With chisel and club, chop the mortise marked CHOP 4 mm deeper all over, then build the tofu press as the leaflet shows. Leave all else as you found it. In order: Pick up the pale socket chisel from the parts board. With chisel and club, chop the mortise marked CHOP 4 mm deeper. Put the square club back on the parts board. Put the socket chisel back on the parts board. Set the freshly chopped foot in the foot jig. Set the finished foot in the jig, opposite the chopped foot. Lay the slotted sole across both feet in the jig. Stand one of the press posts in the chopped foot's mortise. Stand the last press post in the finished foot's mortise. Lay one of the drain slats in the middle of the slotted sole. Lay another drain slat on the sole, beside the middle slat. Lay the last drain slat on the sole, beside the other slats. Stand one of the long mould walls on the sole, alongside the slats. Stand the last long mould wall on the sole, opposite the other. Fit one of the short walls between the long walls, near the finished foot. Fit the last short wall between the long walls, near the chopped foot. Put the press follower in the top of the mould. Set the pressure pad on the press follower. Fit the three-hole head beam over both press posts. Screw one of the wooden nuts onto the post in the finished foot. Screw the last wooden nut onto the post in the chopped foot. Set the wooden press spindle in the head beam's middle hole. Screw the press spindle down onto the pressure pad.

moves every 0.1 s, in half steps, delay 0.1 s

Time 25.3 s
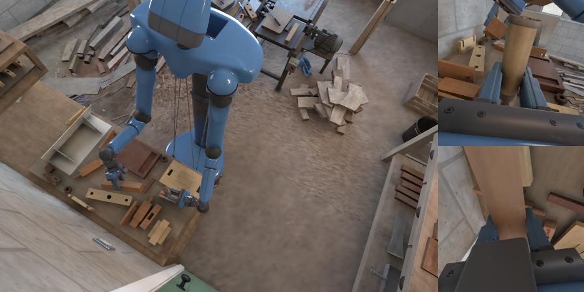C566 R380864339513584448524548584042e406836438 L443866332407503537537500593030e511838385

R536424486470480500500
R538426492470480500500
R542428496470478502500
R544428498472478502500
R546432500472478502500
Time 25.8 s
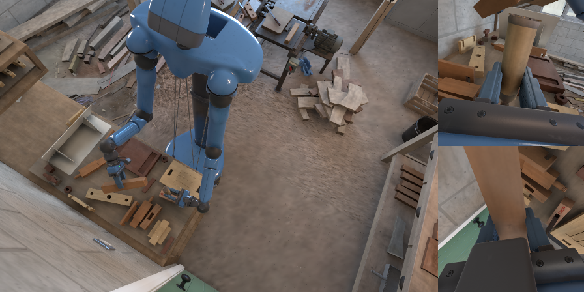C566 R391842335526565429506572569042e408838442 L443866332407503537537500593030e511838385

R548436504472476502500
R552440508474476502500
R552440508474476502500
R554444510474474500500
R556450514476474500500
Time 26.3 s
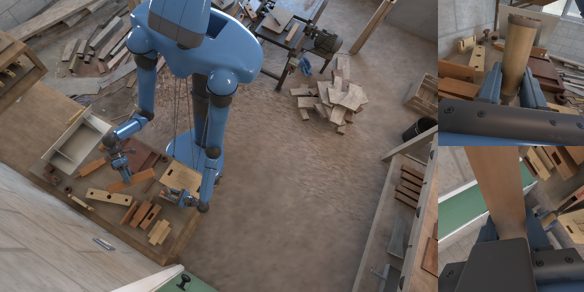C566 R403826336540549423493586551042e409839444 L443866332407503537537500593030e511838385

R556454516476474502500
R556456516476472502500
R556458518476472500500
R556462520476472498500
R556466522478472498500
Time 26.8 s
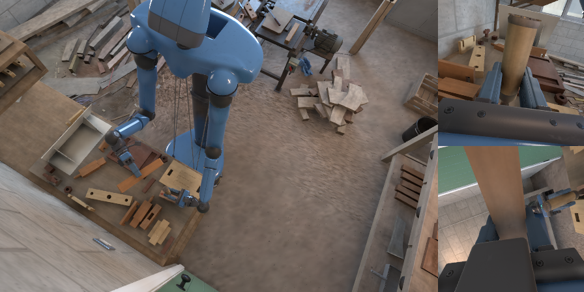C566 R419814340560532426482595527042e411839445 L443866332407503537537500593030e511838385

R554470522478472498500
R554472522478472496500
R554478524480472494500
R554486524482472492500
R552494522484470490500
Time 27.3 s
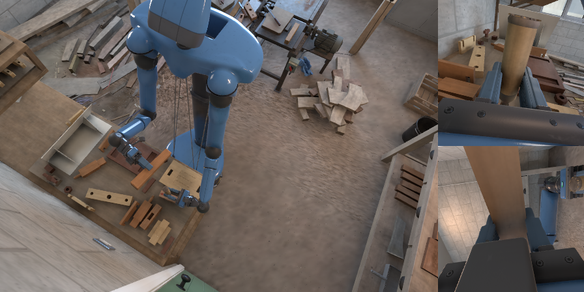C566 R434807346578516440481598501042e412840445 L443866332407503537537500593030e511838385

R548510520488470488500
R546524518494470484500
R542538514500470482500
R538548510504472480500
R536556510508474478500
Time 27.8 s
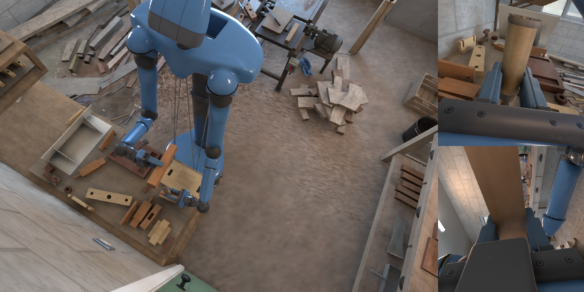C566 R448813351594499467497599490042e415839443 L443866332407503537537500593030e511838385

R532554512510476478500
R518532508508486488500
R506510504
R502498502500500500500
hold
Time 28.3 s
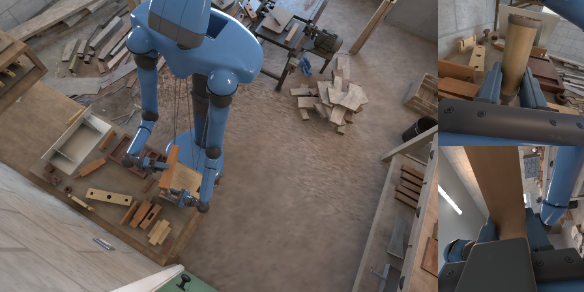C566 R453823353597489480510599496042e415839442 L443866332407503537537500593030e511838385

R500498502 L500498500502500500500
L496500490512500496500
L492502480520500492500
L490506474524500490500
L488506474524500490500
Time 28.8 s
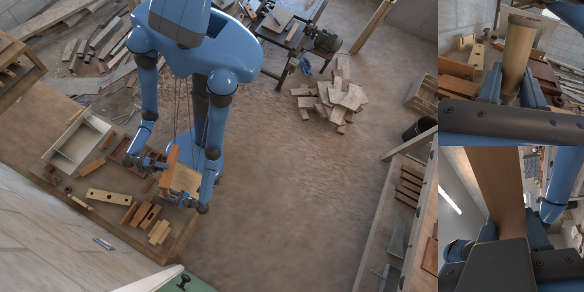C566 R453823353597489479510599496042e415839442 L442866330407502537537491592030e510836382

L488504474524500490500
L490504476524500490500
L496506486514500492500
L498508496
L498504498500500500500
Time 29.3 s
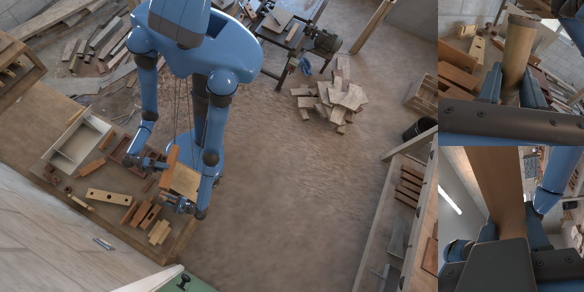C566 R453823353597489479510599496042e415839442 L439868324408503538536469588030e507830371

L498498498498500502500
L506496510486500506500
L512496528474500510500
L514494536468500514500
L514492536470500514500
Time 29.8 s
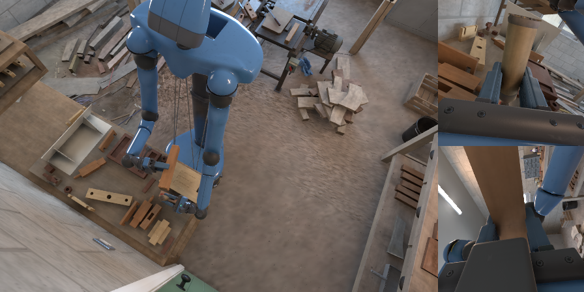C566 R453823353597489480510599496042e415839442 L440869327407504538537483591030e509834378

L512496526480500510500
L506502514490500506500
L504506508494500504500
L502506508496500502500
L502502506
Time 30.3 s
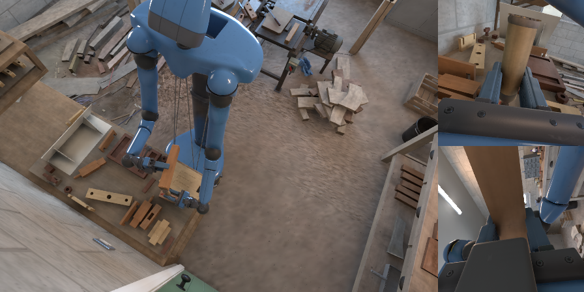C566 R453823353597489479510599496042e415839442 L442869332407502537537499593030e510837383

hold
hold
L500498502500500500500
hold
L500502500
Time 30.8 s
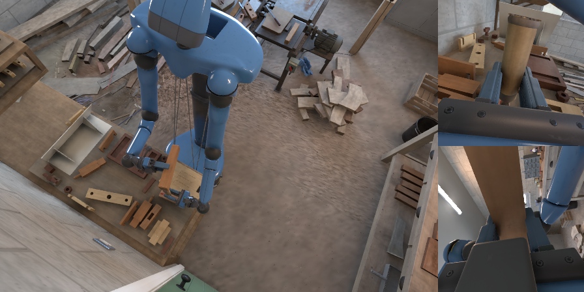C566 R453823353597489479510599496042e415839442 L443869332407503537537500593030e510837383

L500512502
L500522502
L492516504500500504500
L486506506502500506500
L490508506
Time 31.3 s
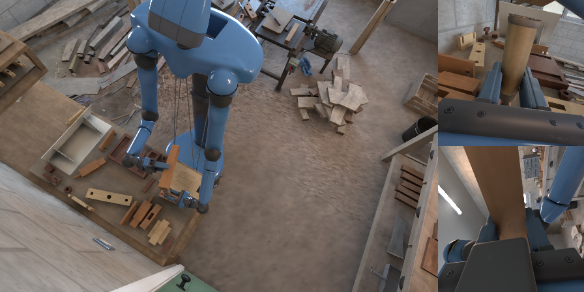C566 R453823353597489479510599496042e415839442 L441873333407501537537500593030e510836381

L498512504
L500506502
hold
R500498498500500498500
hold
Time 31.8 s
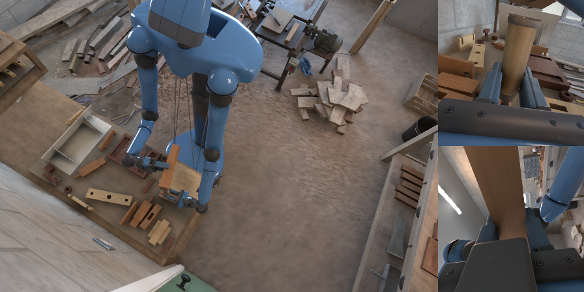C566 R454822353597489479511599496042e415839442 L441874333407499537537500593030e509835379

R498498500498500498500 L500506502500500500500
R490502506484496496500 L500510502
R480506510470492494500 L500512502
R474506512464490492500
R476522508472492494500
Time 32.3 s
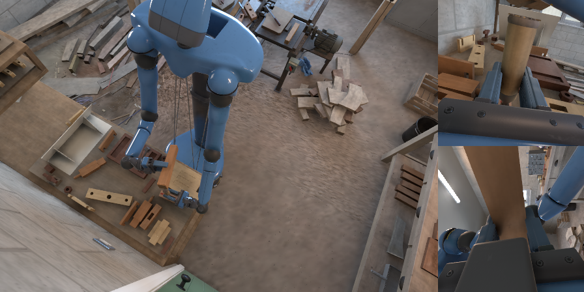C566 R450824355597481487515596478042e414838439 L441874333407498537537501593030e509835378

R490606498512502502500
R506696488556510510500
R512678490556512512500
R502498500500500502500
R490340506456488490490
